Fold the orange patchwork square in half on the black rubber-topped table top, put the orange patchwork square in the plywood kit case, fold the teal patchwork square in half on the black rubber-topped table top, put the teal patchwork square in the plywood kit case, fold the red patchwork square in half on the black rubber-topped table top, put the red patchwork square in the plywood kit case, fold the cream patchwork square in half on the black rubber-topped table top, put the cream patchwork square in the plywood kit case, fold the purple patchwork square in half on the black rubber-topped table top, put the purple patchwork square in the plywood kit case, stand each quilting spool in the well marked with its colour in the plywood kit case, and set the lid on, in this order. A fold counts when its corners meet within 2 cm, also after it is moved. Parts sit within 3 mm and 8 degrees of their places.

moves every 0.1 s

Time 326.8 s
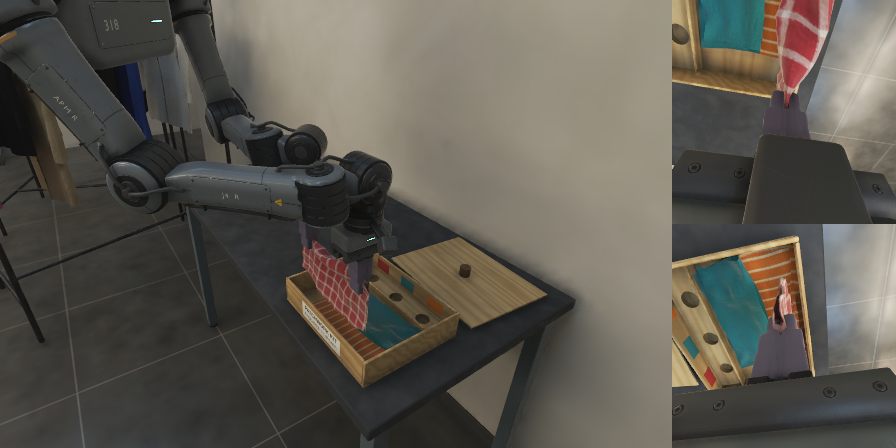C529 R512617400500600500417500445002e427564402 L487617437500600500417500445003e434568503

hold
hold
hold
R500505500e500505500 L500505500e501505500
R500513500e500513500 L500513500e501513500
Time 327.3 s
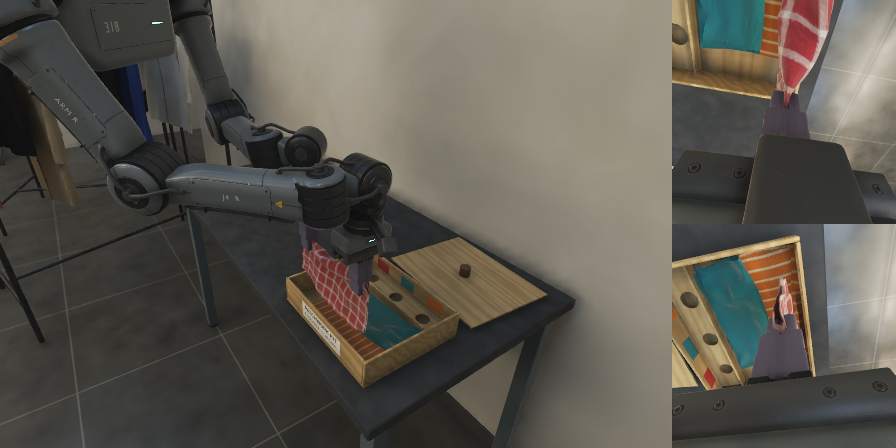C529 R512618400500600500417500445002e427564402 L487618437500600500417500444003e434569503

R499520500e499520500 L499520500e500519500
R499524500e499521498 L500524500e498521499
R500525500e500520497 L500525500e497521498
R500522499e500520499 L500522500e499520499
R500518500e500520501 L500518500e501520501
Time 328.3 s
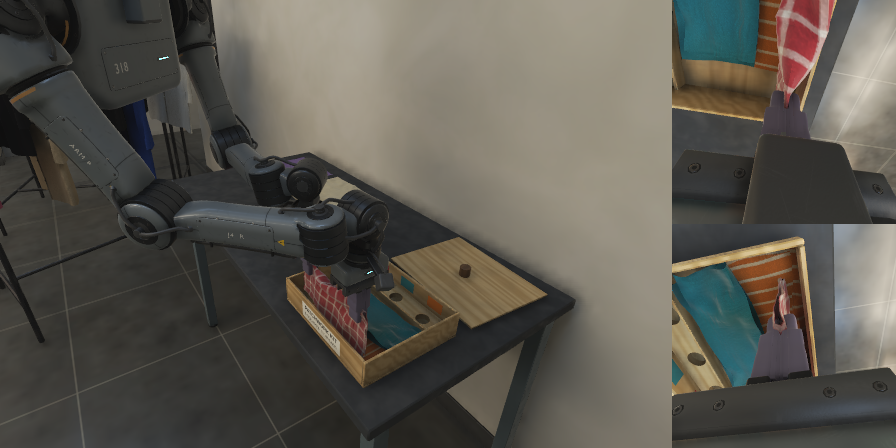C529 R512634400500600500417500445002e427581402 L487634437500600500417500445003e434585503

hold
hold
hold
Le496502502
Le493503503
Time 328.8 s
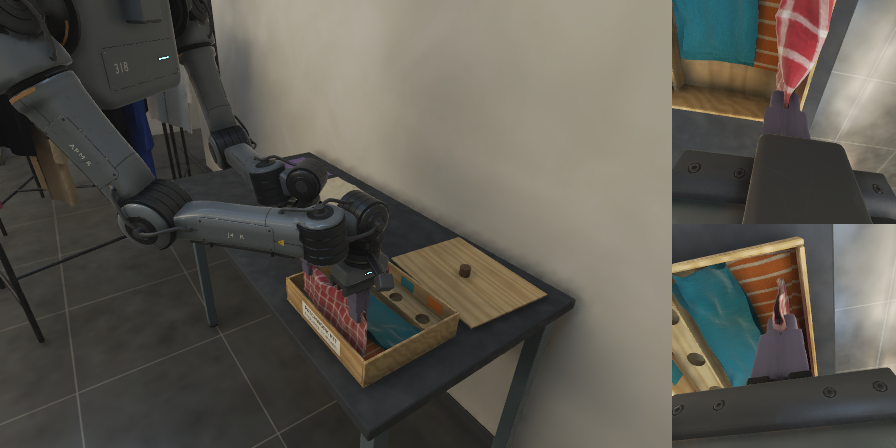C529 R512634400500600500417500445002e427581402 L487634437500600500417500445003e434585504

Le493503503
R501501501 L501501500
R502505501 L502504501500501500500e495501500
R503508501 L502507502e494501499
R504510503 L504510503e496501499
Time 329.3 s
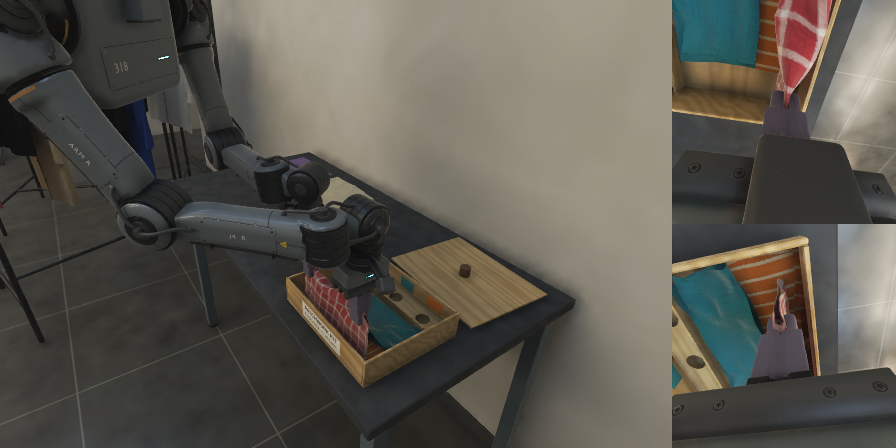C529 R513637400500600500417500445002e427580401 L488637438500600500416500445003e431586504

R506510505 L506510504e498501498
R508508505 L508509505e499500498
R508508505 L508508505e499499498
R507509504 L507508504e499499498
R507509504 L506509504e500500498
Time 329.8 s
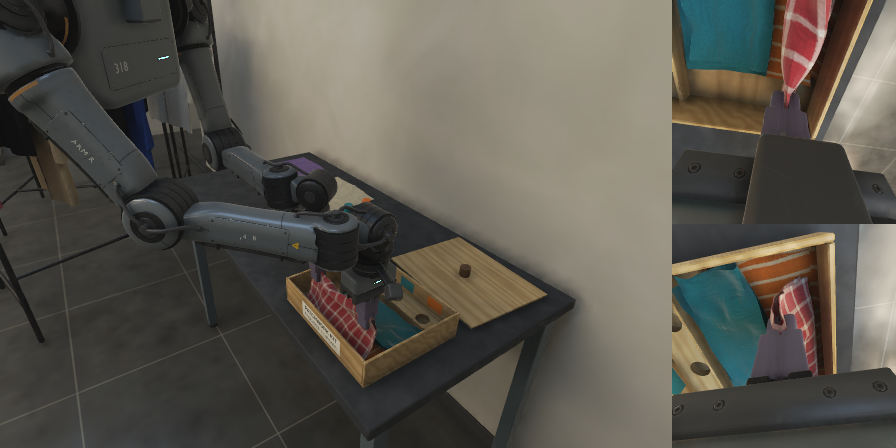C529 R517642403500600500417500445002e431578398 L492642440500600500416500445003e430586503

R508509505 L508510505501500500500e500500498
R509509506 L510510507
R510510506 L510510507500500500500
R509510506 L509510506
R509510506 L509510506
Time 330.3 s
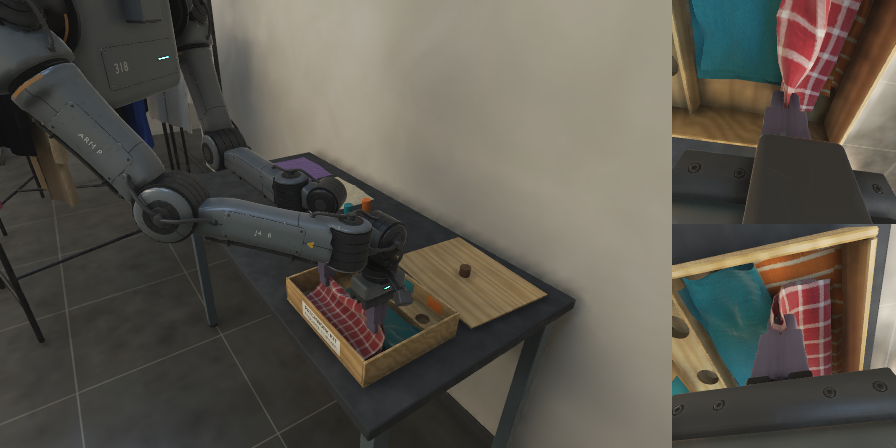C529 R522647406500600500417500445002e437574396 L497647444500600500416500445003e430586502

R510510507 L510509506
R510509507 L510509506
R509509506 L509509506e503500501
R507508505 L507508505e503500503
R506507505 L507507505e503500502
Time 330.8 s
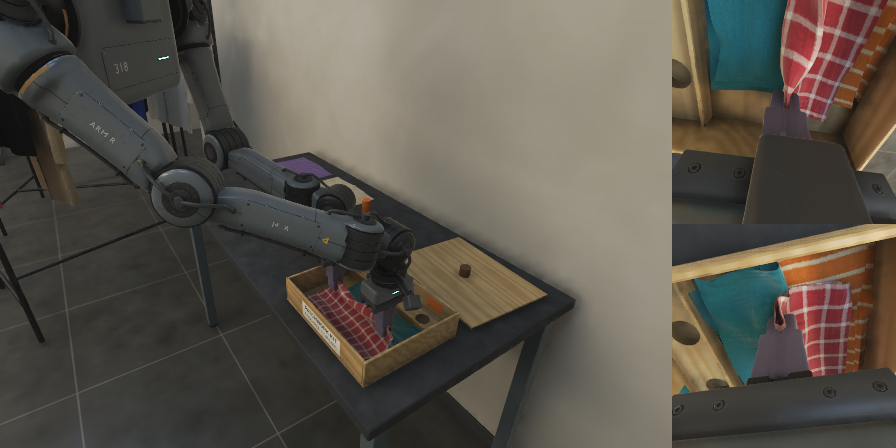C529 R526652410500600500417500445002e444568397 L502652447500600501416500445003e432585501

R506506505 L506506504e503499500
R506505503 L506506504e503499500
R506505503 L505505503e503499501
R504504503 L504504502e502500501
hold
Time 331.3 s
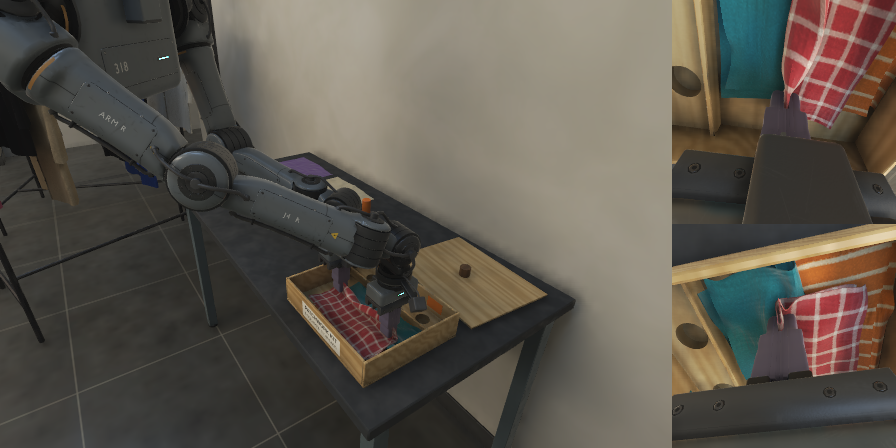C529 R529655411500600500417500445002e449562400 L505655448500600500416500445003e433585502

hold
hold
hold
R502500501500500500508 L501500501500500500507
R503500502501500499518 L503500502501500499517
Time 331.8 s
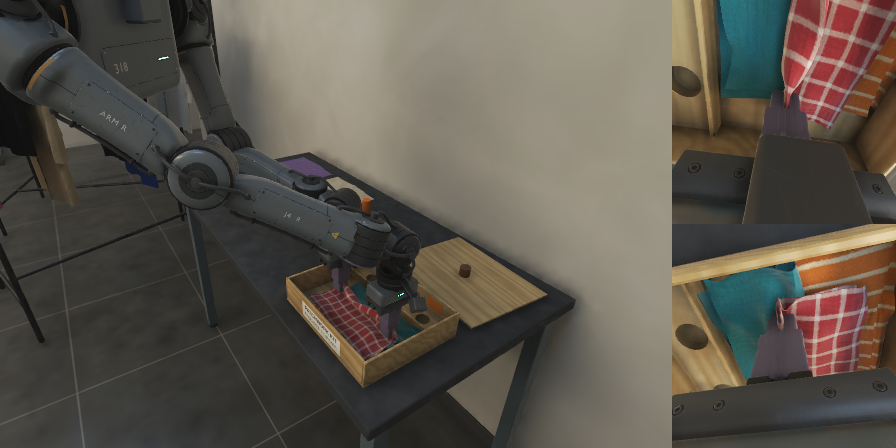C529 R530655411500600500417500445002e450562400 L505655449500600500416500445003e433585502

R505499503 L505499503
R504500503501500498528 L505499503501500498527
R505498504502500497500 L505499504501500497500
R504499503502500497524 L504499504502500497508
R504498502 L503499502502500498500
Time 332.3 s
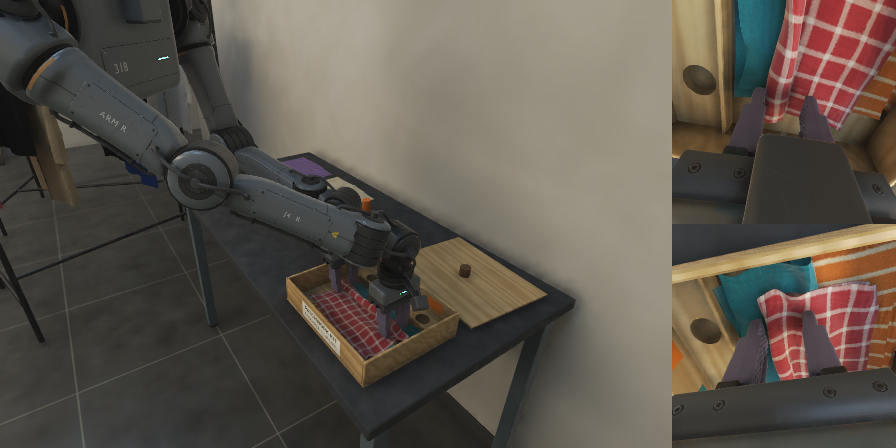C529 R532654413504600503417505445036e450562400 L507654450504600503416506445036e435585503

R503498502501500498500 L504497501501500498500
R503495502 L504494502
R501493501501500499500 L502492502501500499500
R503491501 L502491501
R503491501 L502491501501500499500
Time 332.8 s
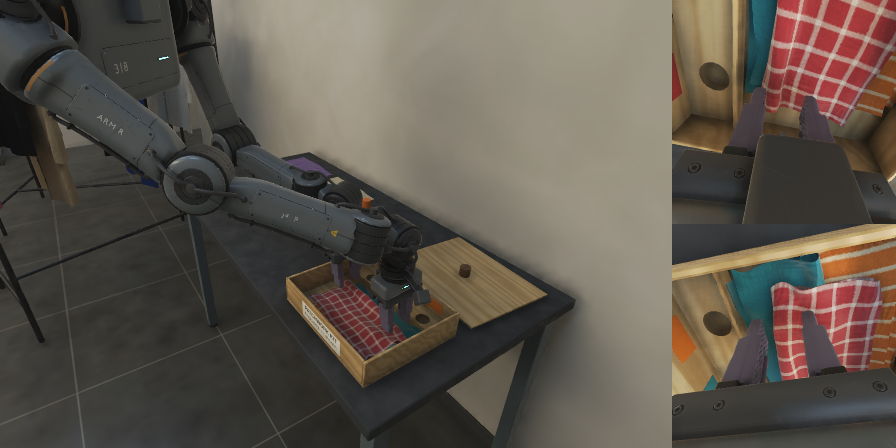C529 R533651414507600504417508445036e448564400 L508651451507600505417508445036e436585505

R502488501 L502489501500500500500
R500486500 L500487501
R499486499 L499486499
R498487499499500501500 L498486499499500501500
R494488497499500502500 L495487496499500502500
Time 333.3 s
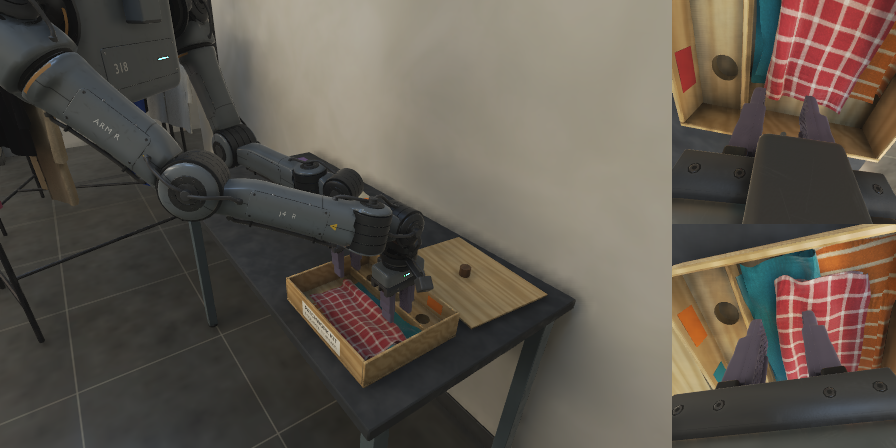C529 R533644414506600504417507445036e446566399 L509644451506600504417507445036e436585506

R490489494499500502503 L489490493499500503503
R485490490498500503500 L485489490498500503500
R483488489498500503504 L483488489498500503504
R485489490498500503500 L485488490499500502500
R488491492499500503500 L488491492499500502500
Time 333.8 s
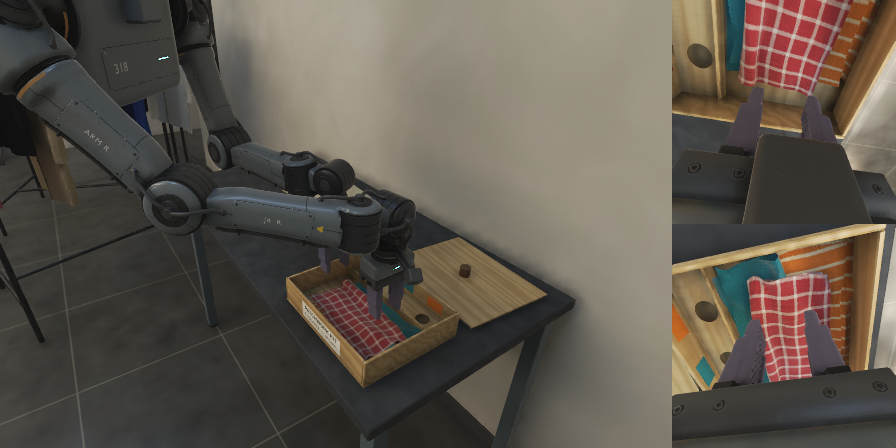C529 R525637408501600500417501445040e440571398 L500637446501600501416501445040e433586505

R493494496499500502500 L493495496
hold
R500500500
hold
hold
hold
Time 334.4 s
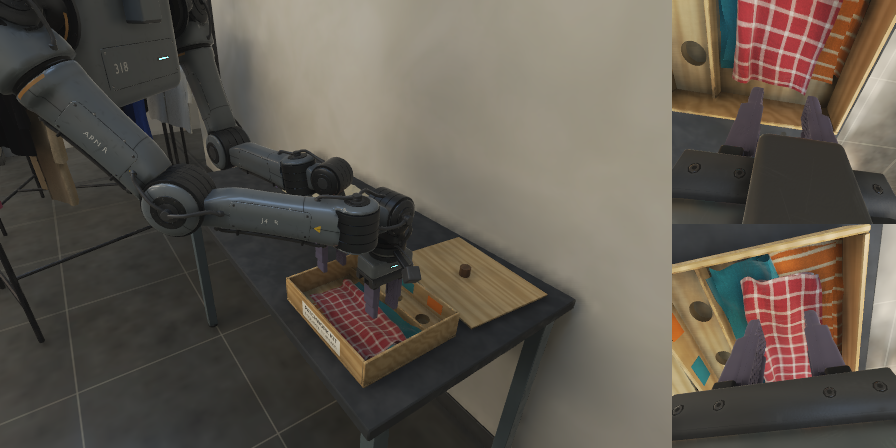C529 R524636408500600500417500445040e439572399 L499636445500600501416500445040e432586505

R502496500500503500500 L507496502500503500500
R504492500500506500500 L513492505500506500500
R507489500500509500500 L518489507500509500500
R507487500500510500503 L520488507500510500500
R507486500500511500500 L523486507500511500500
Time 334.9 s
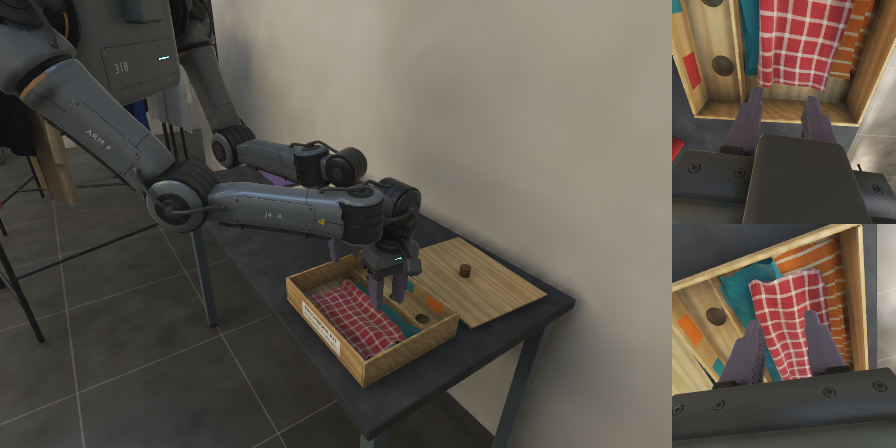C529 R526632408500600500410500455040e440571400 L506632448500600501410500456040e436584504

R508485501500512500500 L525484508500512500503
R508484502500513500500 L527483508500513500500
R508483502500513500500 L528484509500513500500
R508483502500514500500 L528483508500514500500
R508482503500514500500 L529482507500514500504
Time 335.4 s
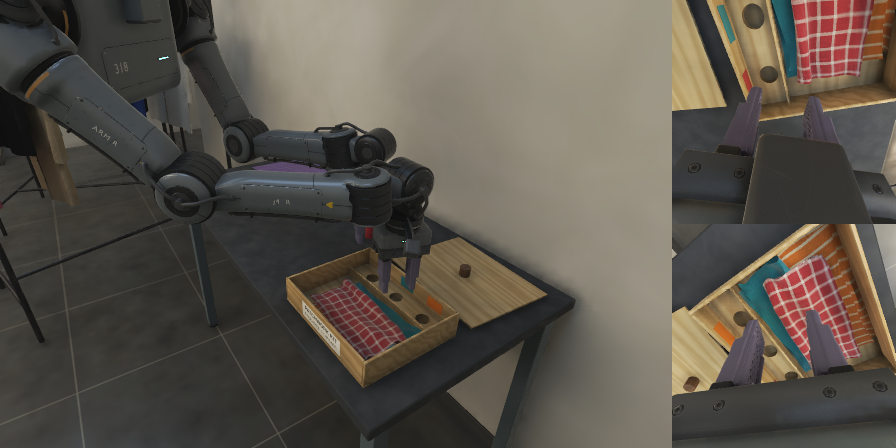C529 R531623409500600500402500479043e443569403 L521623452500600501402500480043e446580501

R508482503500514500500 L530482506500513500500
R508483504500513500503 L529483506500513500500
R507484504500513500500 L527484506500513500500
R507484504500512500500 L526484505500512500500
R506486505500511500500 L524485504500511500500
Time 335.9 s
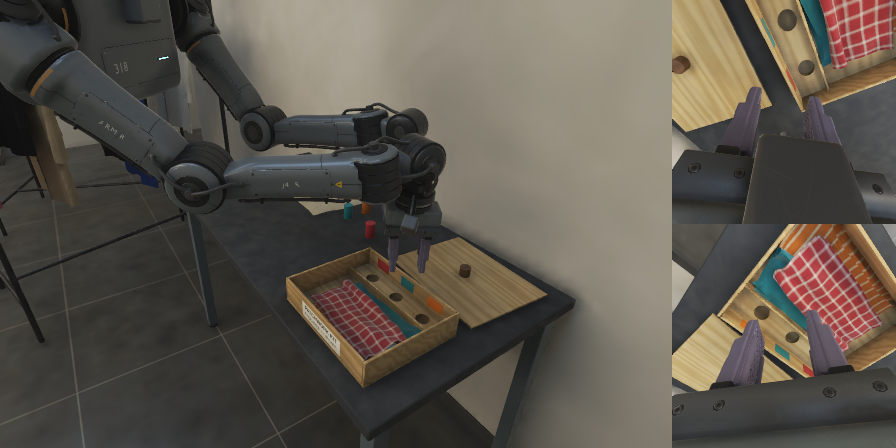C529 R535612411500600500400500506044e447565405 L538613456499600501400499507044e458571497

R506487505500510500500 L522487503500511500500
R505489504500509500500 L519489503500509500500
R504491503500507500500 L516491502500507499500
R502495502500504500500 L509495501500504499500
hold
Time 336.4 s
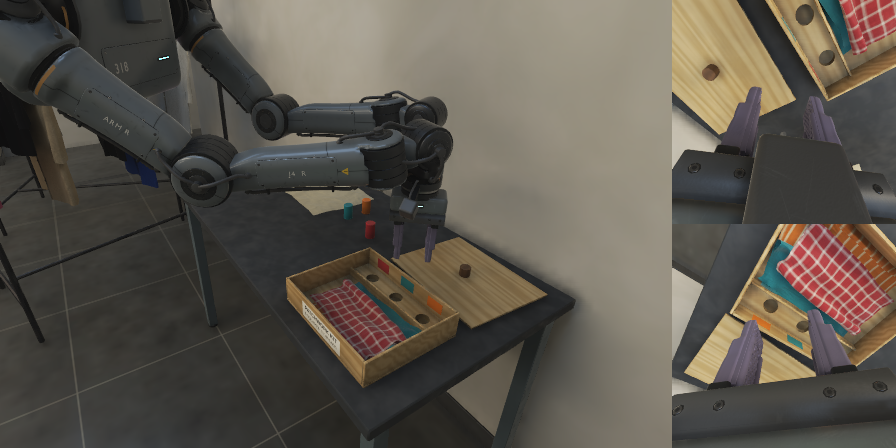C529 R537608413500600500402500519046e449563407 L546608457500600501402500520044e465564496

L499500500
hold
B500500501
B499501506
B497504516
B494508528
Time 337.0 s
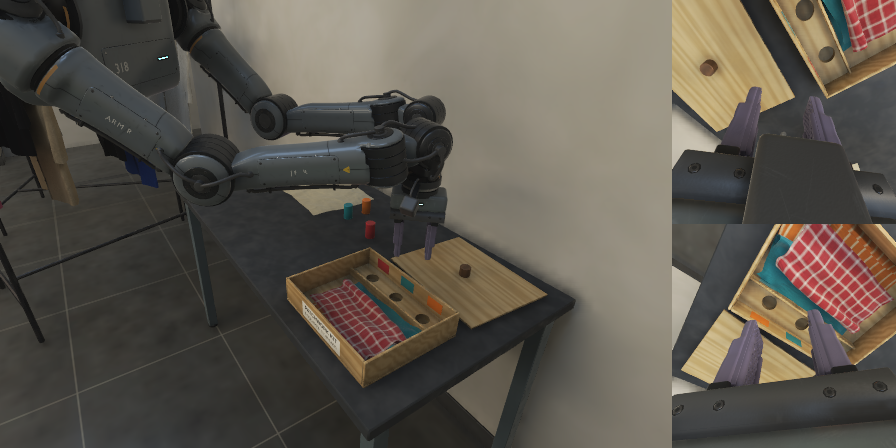C529 R538608416500600500401500517046e450563409 L546608460500600500401500517044e464564499

B492510539
B490512549
B488515558
B486517565
B485518570
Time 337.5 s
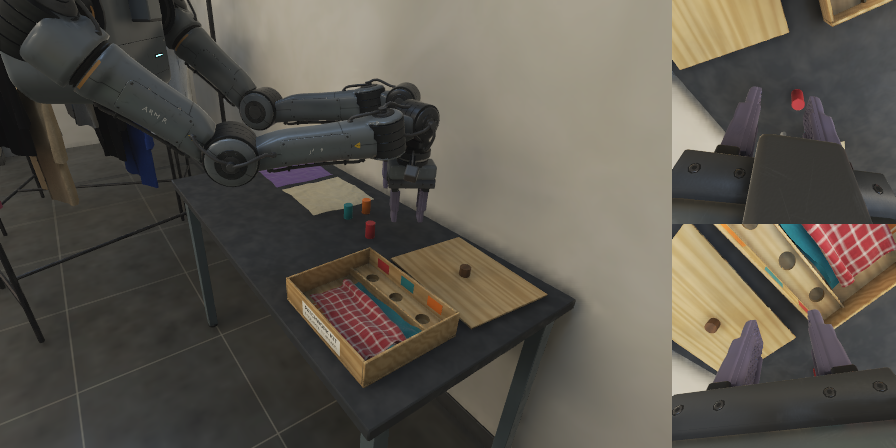C529 R540608455500600500400500497046e455563430 L539608500500600501400500497044e451564521

B485518574
B484518576
B484519576
B485519574
B485518571
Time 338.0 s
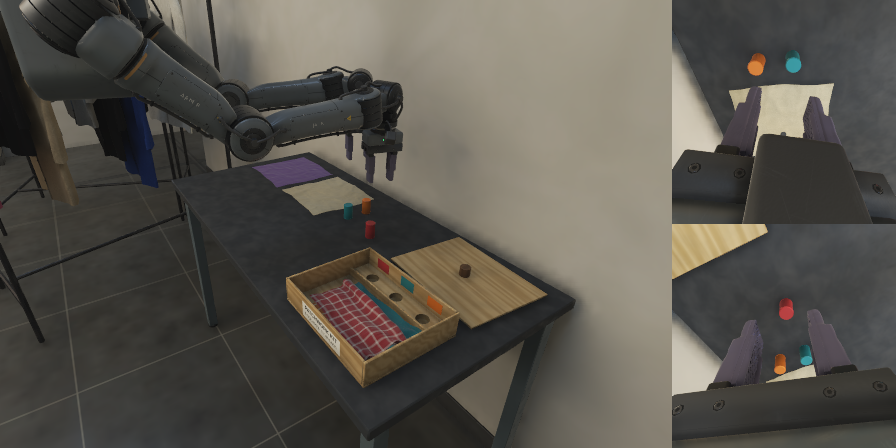C529 R529608511500600500405500469046e454563462 L515608554500600500405500469044e425564548

L501500499 B486516566
B488514559
B490512551
B492511541
B494508531
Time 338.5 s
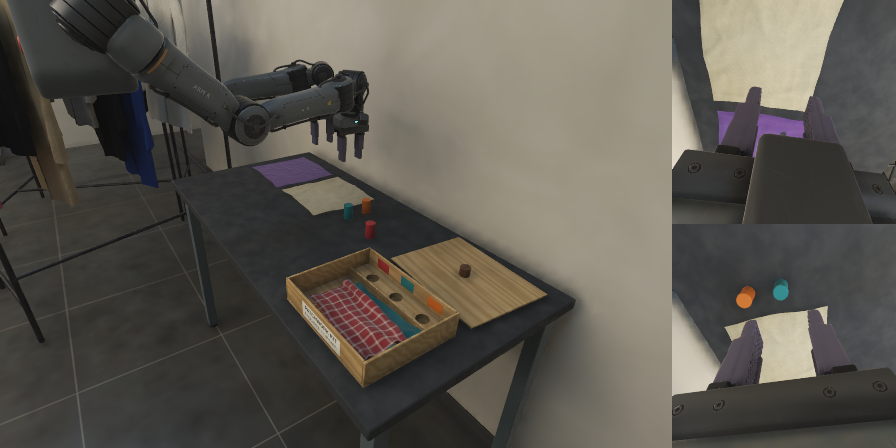C529 R510608549500600500414500449046e448563485 L488608587500600500414500449044e401564563

B496505520
B498503509
B504508501
B511520499
R500499504500500500500 L500499504500500500500 B517533499
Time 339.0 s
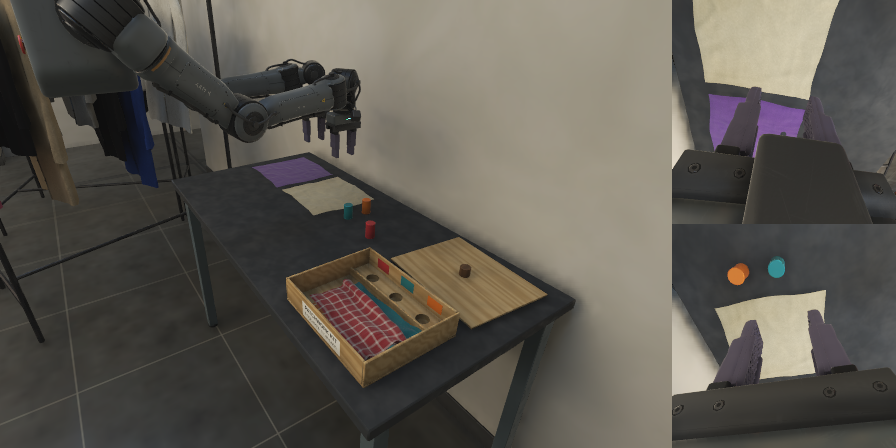C529 R507608557500600500416500446046e446563493 L482608595500600500416500446044e397564569

B519538499
B517534500
B510521500
hold
hold
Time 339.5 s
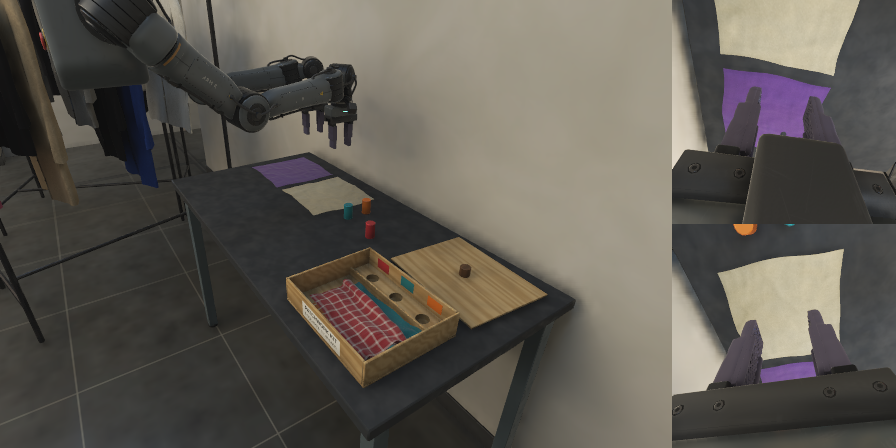C529 R505608575500600500416500446046e445563509 L481608613500600500416500446044e395564585

hold
hold
hold
hold
hold
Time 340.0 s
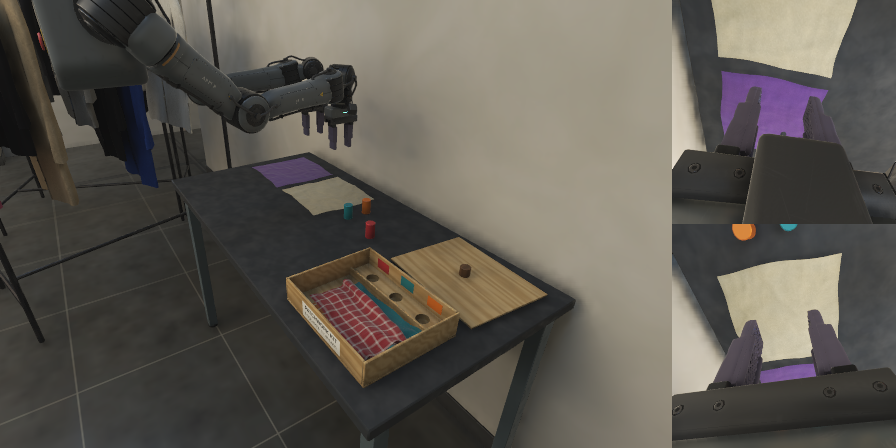C529 R505608574500600500416500446046e445563508 L481608612500600500416500446044e395564585

R500501500 L500501500
R500505500e500506500 L500505500e500506500
R500512500e500513500 L500512500e500513500
R500519500e500519500 L499519500e500519500
R500523500e500521500 L500523500e500521500
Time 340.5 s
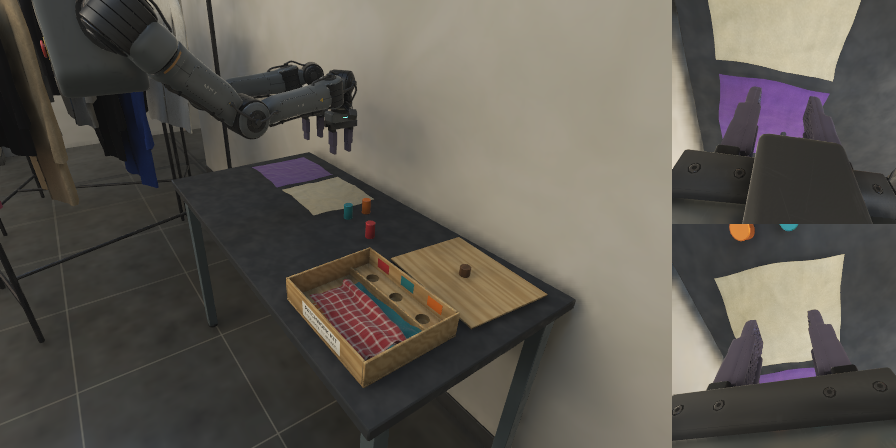C529 R505613574500600500416500446046e445568508 L481613612500600500415500447044e395569585

R500527500e500522499 L500527500e499522500
R500525500e500521499 L500525500e499521500
R500521500e500520500 L500521500e500520500
R500519500e500520500 L500519500e500520500
R500519500e500520500 L500519500e500520500
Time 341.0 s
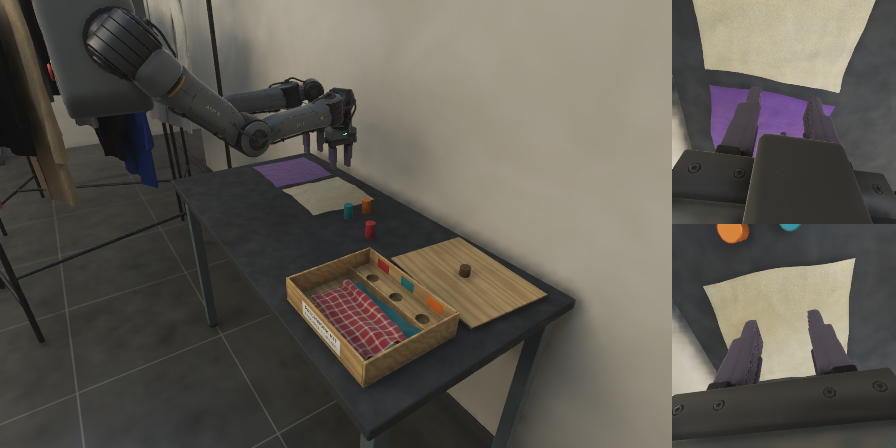C529 R505626574500600500416500446046e445579508 L481626612500600500416500447044e395580585

R500520500e500520500 L500519500e500520500
R500520500e500520500 L500519500e500520500
R500518500e500520500 L501518500e500519500
R500518500e500519500 L501519500e500519500
R500519500e500519500 L500519500e500519500
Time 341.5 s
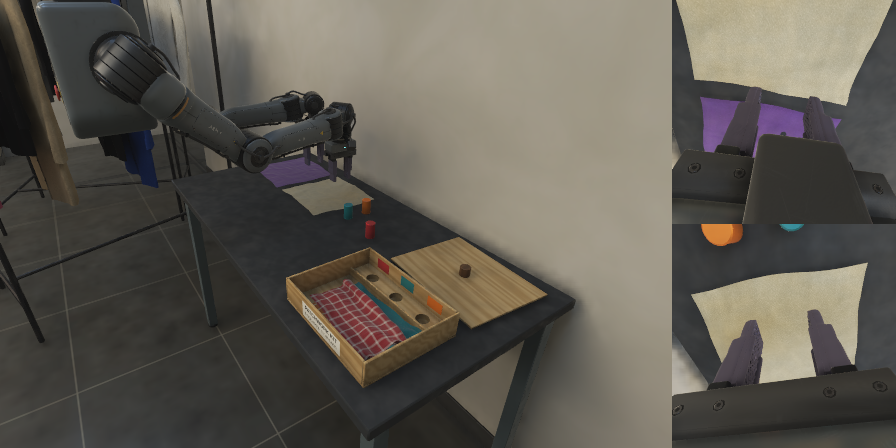C529 R505637574500600500416500446046e445590508 L481637612500600500416500447044e395591585

R500519500e500519500 L499519500e500519500
R500517500e500519501 L500516500e500519500
R500511500e500517501 L500511500e501517500
R500504500e500509501 L500505500e501509500
Le500502500
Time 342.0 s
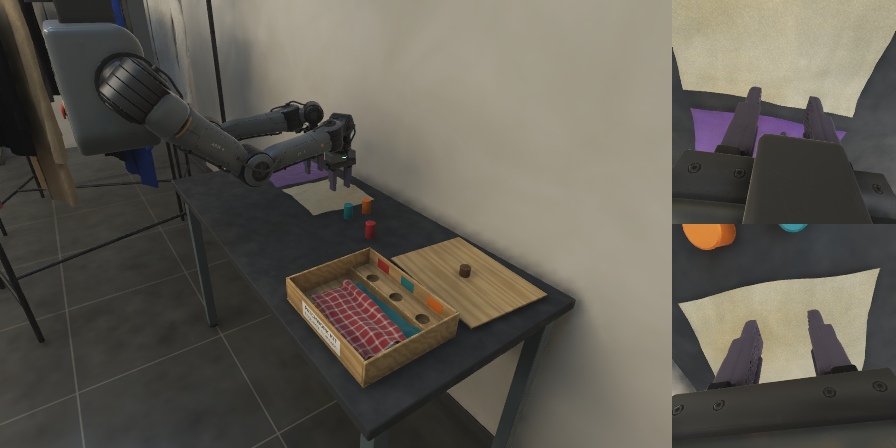C529 R505644574500600500416500446046e445599508 L480644612500600500416500446044e395600585

hold
hold
hold
R500507501 L500507501
R501513503 L500513503
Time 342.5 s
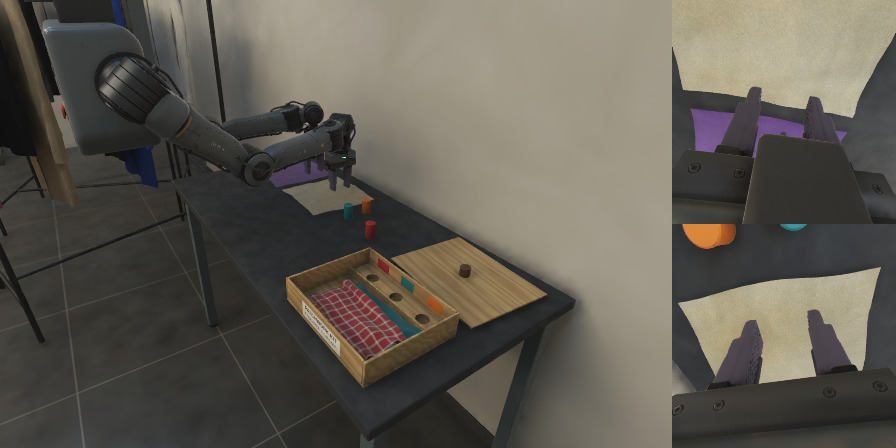C529 R505644574500600500416500446046e445599508 L481644612500600500415500447044e395600585

R501518504 L500517505500499500500
R501520504500499500500 L500519505
R501521504 L500521505
R501521504 L500521505500499500500
R501518504 L500518505
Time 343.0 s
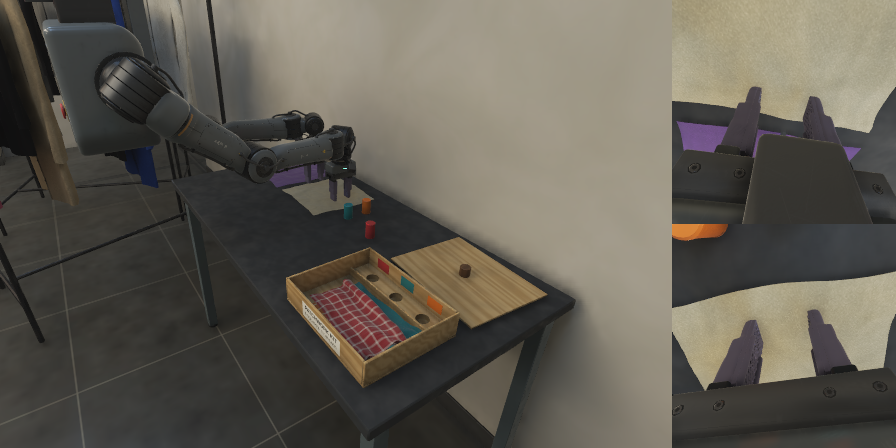C529 R505656576500600500416499445046e447597509 L481656615499600500416499445044e395599587

R501514504 L500514503
R501510502 L501510502
R500507500 L501507501
R500505500 L500505500
R500505501 L499504500
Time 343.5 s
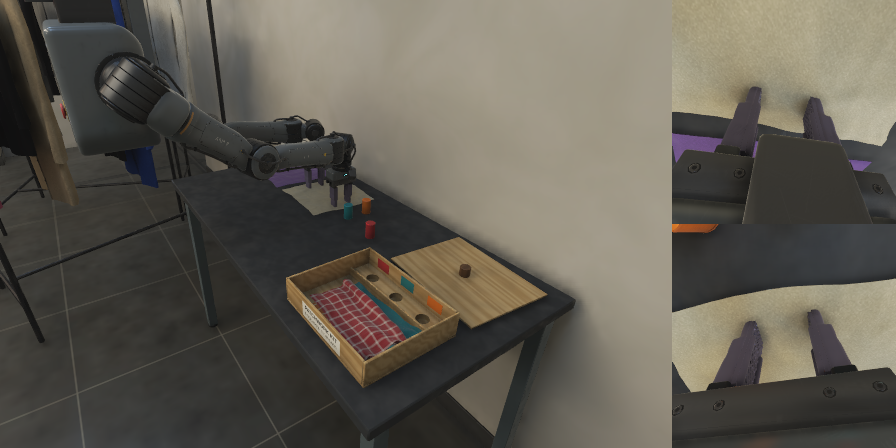C529 R506661577500600500416500445046e449595509 L481661616500600500416500445044e395598588

R499504500500499500500 L499503500
R499504500
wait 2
R499504500500500500490 L499503500500500500490
L499503500500500500490
L499503500500500500490
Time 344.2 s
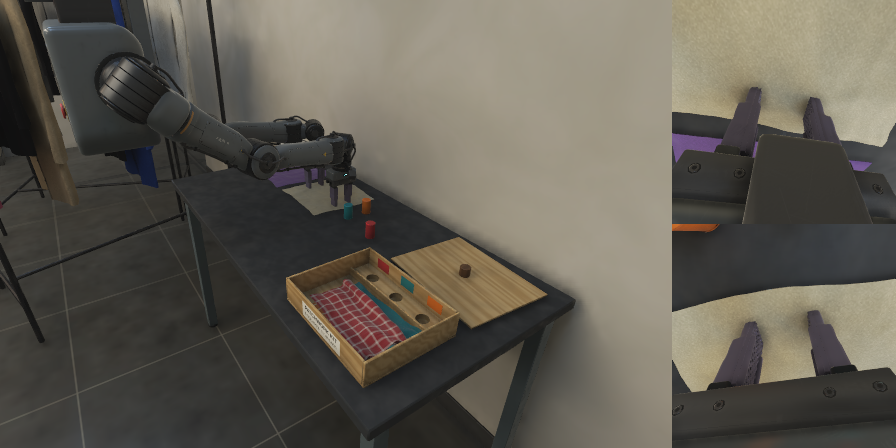C529 R506661577500600500416500445046e449595509 L481661616500600500416500445044e395599588

hold
hold
hold
R498504499500500500490 L499503499500500500490
L499503499500500500490
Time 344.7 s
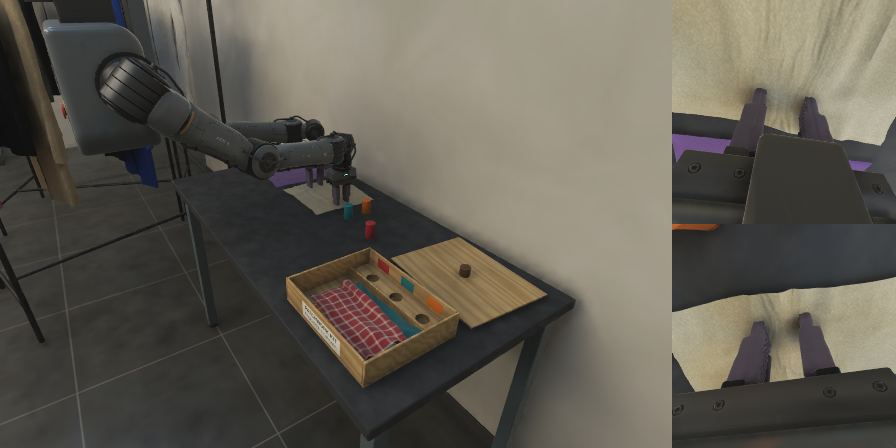C529 R506661578500600500417500445027e449595509 L481661616500600500416500445035e395599588

L499503500500500500490
hold
hold
hold
R498504499500500500490 L498503499500499500490
L498503499500499500490
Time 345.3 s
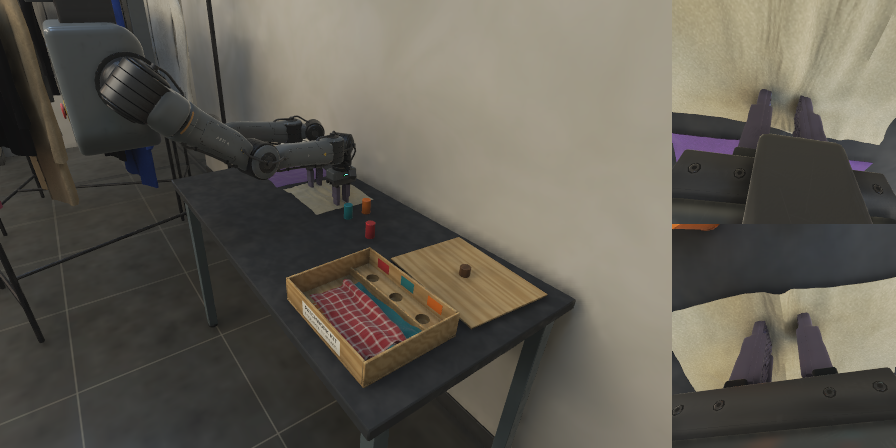C529 R506661578500600500417500445027e449595509 L481661616500600500417500445025e395599588

hold
hold
hold
hold
hold
